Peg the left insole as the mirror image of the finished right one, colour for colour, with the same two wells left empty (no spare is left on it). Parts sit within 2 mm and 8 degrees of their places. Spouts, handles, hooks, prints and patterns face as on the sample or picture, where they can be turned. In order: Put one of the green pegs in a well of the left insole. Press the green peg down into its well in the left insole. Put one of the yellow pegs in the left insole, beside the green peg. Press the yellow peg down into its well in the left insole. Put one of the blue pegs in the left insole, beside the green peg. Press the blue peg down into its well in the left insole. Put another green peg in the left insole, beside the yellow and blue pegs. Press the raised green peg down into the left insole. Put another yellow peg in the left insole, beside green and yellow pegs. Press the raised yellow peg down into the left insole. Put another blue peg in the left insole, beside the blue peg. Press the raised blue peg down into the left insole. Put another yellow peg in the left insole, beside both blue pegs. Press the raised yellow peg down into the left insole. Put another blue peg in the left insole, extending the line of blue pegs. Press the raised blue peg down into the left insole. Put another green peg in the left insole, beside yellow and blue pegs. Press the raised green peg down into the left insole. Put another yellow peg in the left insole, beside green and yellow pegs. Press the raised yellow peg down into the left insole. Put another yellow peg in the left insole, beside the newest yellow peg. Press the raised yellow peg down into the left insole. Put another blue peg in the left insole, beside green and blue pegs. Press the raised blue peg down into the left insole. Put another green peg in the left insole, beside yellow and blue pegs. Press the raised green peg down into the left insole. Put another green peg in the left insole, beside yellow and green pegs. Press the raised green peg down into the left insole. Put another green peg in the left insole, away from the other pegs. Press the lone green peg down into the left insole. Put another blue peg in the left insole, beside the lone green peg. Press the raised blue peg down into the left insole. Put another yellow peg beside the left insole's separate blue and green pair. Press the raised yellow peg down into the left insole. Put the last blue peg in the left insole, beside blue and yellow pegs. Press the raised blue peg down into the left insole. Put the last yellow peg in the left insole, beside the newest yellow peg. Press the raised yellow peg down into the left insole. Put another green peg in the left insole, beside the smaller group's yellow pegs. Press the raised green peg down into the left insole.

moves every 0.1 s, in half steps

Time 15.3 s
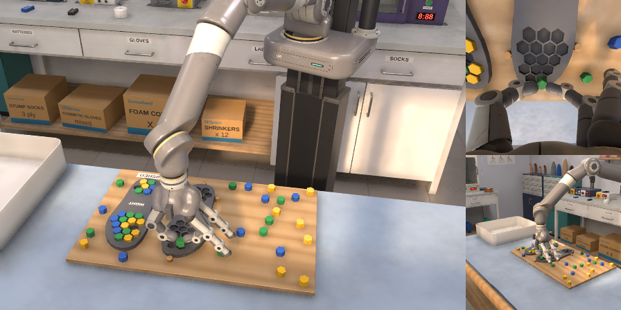C534 R472703455505600499599495484013t500479658i530615665m500514661r470615665e507572524

R500506500
R500506500
R500508500
R500510500
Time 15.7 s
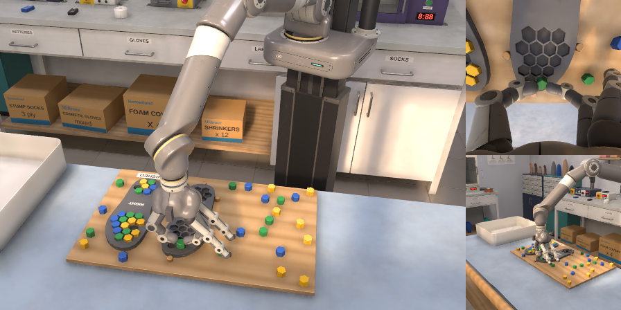C534 R472705456505600499599495484013t500479658i530615665m500514661r470615665e507573523

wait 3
R500500500t500501500m500499500
Rt500499500m500501500
R500496500t500497500m500502500
R502490501t500496500m500504500
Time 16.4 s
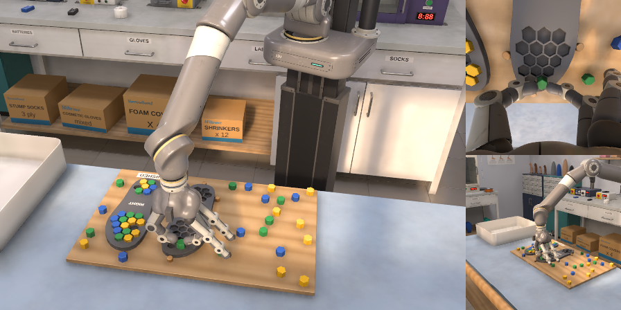C534 R472704456505600499599495484015t500478658i530615665m500516661r470615665e507573523

R504484500501500498500i500503498m500506500r500503498
R514488497500500494500t500499500i500506495r500506495
R521496495498500493500t500501500i500507494r500507494
R520504497500500494500i500505495r500505495
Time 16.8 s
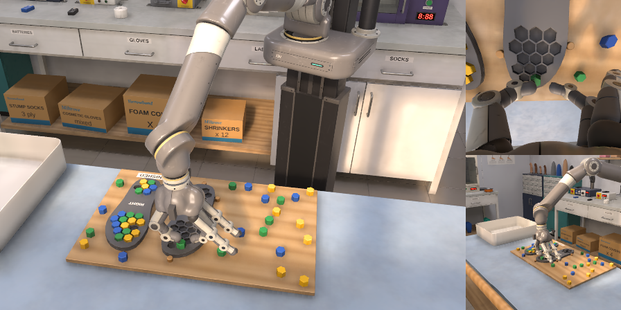C534 R476702455509600498598491484022t500476658i530619662m500521661r470619662e506572524

R515506499500500496500i500505496r500505496
R508514501i500503497r500503497
R502520501i500503497m500500499r500503497
R500528500i500505496r500505496
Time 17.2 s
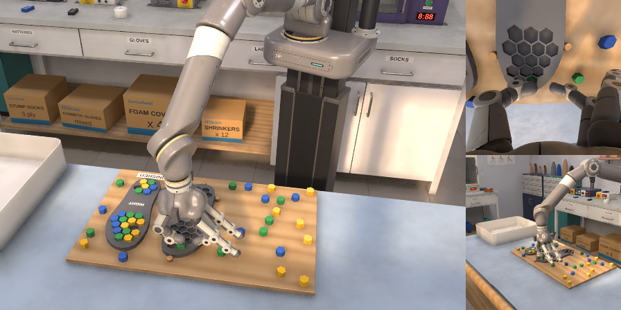C534 R477705455510600498598490484020t500478657i530618663m500521660r470618663e506573524

R497528501i500503497r500503497
R500522504t500498502
R503518503i500505496r500505496
Rt500495505i500505496r500505496
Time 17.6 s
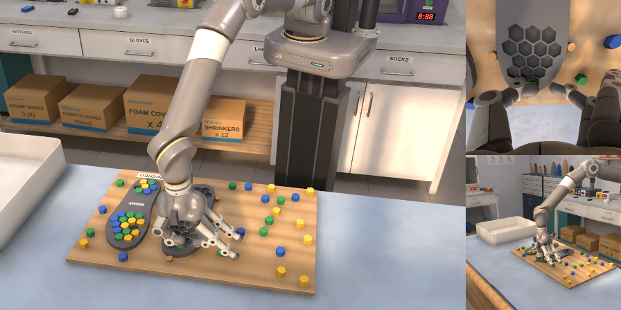C534 R476706455509600498598491484018t500480654i530619662m500521660r470619662e506575523

Rt500494505
R504514501t500490506i500505496m500504500r500505496
R503498503t500488506
R506482502t500487507
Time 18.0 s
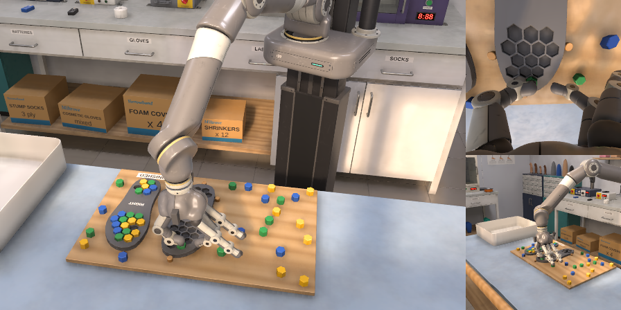C534 R477705455509600498598491484027t500474658i530623658m500524660r470623658e506574523

R517476495501498498500t500489505
R539476487501496498500t500498501
R568486478501494498500t500504498i500502498
R588498471500494500500
